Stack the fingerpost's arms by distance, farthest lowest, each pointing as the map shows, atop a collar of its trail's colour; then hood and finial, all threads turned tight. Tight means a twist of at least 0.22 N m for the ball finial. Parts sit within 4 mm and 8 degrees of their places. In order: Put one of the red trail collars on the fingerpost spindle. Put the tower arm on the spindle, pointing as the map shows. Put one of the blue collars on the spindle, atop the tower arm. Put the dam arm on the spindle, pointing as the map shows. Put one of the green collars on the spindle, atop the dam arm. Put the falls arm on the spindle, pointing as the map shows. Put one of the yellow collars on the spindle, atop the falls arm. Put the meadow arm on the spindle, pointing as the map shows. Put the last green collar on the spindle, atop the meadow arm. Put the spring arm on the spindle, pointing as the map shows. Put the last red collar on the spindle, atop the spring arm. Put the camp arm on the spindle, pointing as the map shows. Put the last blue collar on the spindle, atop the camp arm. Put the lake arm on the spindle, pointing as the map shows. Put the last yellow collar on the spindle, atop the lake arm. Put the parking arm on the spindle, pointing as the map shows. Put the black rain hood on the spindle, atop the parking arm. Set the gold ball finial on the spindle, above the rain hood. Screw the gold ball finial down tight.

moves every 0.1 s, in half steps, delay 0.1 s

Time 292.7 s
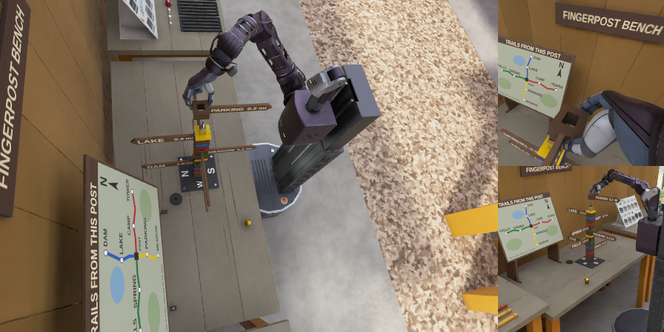C566 R500693373512587452402503481043t513512605i520568605m505568605r491536547l482535543e546682455

R510502477
R506500488
hold
hold
hold
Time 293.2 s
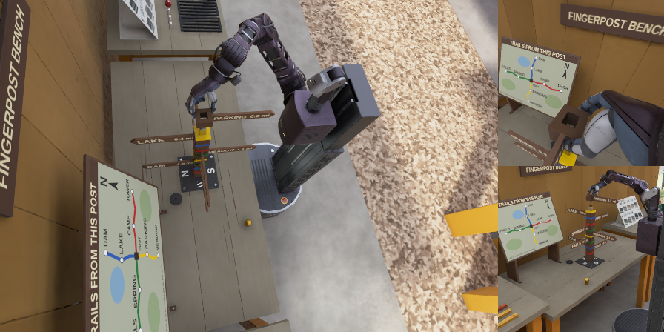C566 R502694367512587451402503481043t513512605i520568605m505568605r491536547l482535543e547681451

hold
hold
hold
R504500499
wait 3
R502510499493498501500
R500524500488498502500
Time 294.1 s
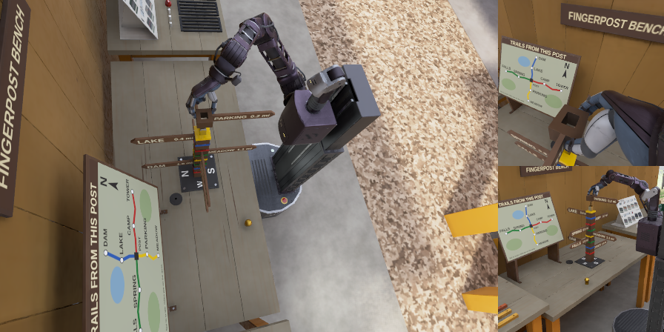C566 R502694368512586451402503481043t513512605i520568605m505568605r491536547l482535543e547681451

R501536502490498500500
R503538500
R503532497
R503522497
R503516497
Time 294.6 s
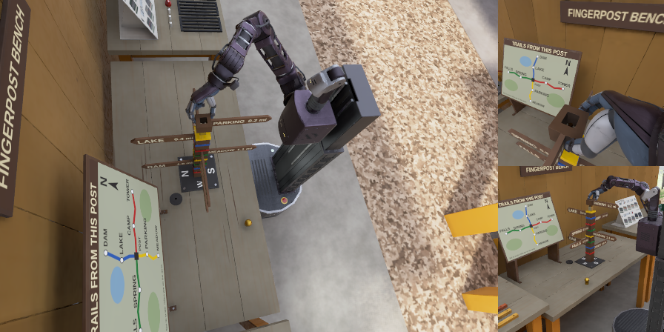C566 R502703368512584446402501479043t512512605i520568605m505568605r491536547l482535543e544684457

R502512499
R503512497
R503514497e503498503
R503522497
R503528497
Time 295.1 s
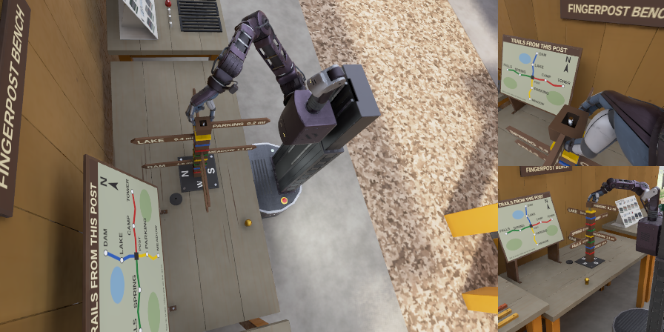C566 R502707368512584446402501479043t512512605i520568605m505568605r491536547l482535543e544685458

R502528499
R502522499t503538487i498480496m500481495
R503514497t501514498i499493499m500493499
R503508497t500499500i500501500m500501500
Rt501497500i501503500m500503500
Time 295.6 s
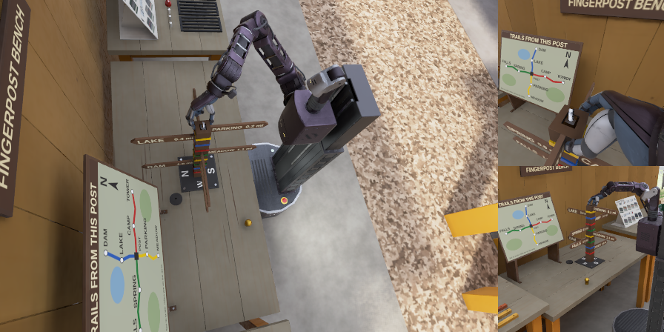C566 R502713368512584446402501479045t512511605i519568605m505568605r491536547l482535543e543686459

Rt501496499i500505500m500505500
Rt501485499i500515500m500515500r500498502l500498502
Rt501488499i500512500m500512500r500499503l500499502
Rt500494500i500504500m500505500r500498506l500499504
R501496502t500501501i500496500m500496500l500499503
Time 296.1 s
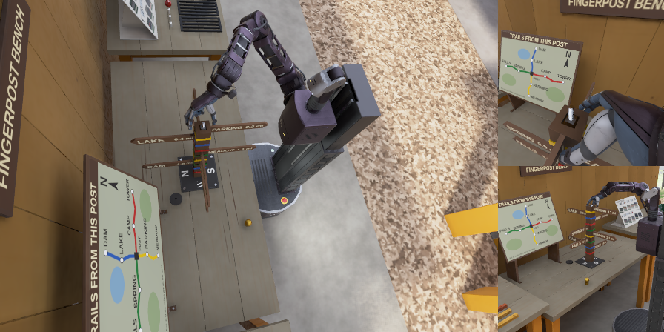C566 R502713368512584446402501479072t513498604i520582606m505582605r491535549l481534544e543686459

R500490510t500503501r500500503l501498503
R498480520r500500502l501499503
R497472528501500502500t500502500r500500502
R495464535504500505500
R496454539508500509500l500500501
